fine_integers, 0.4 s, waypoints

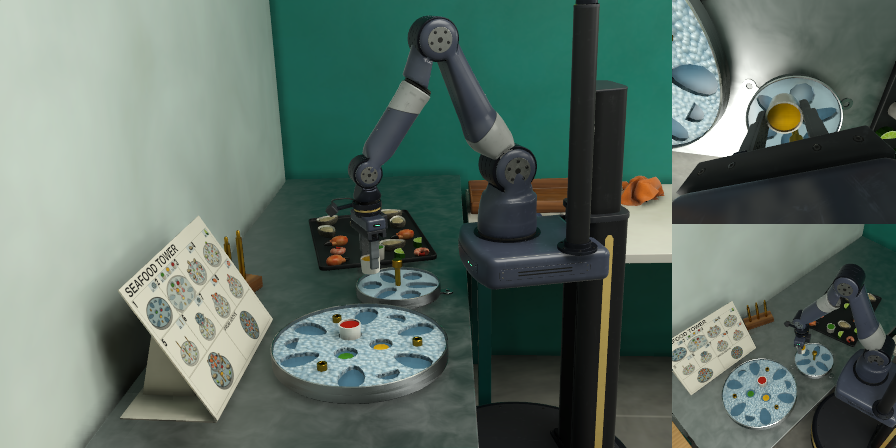R 414 47 102, 0 -1 -100, 26 -96 1, 46. Base. Camera 588 1719 761, -6 -95 -32, -99 8 -7
41400,4709,10235,31067,4178,4,4608,0,0,0

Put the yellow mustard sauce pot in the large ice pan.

42398,19715,9934,31164,4191,20,4123,12,-5,4
